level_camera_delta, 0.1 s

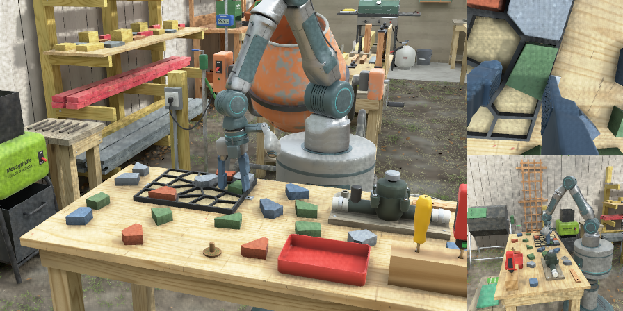R 26 589 1430, 14 99 -4, 93 -15 -33, 56. Base. Camera 625, 0 33 95, 100 1 0

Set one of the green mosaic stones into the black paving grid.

R500500500500500500507 B500500500
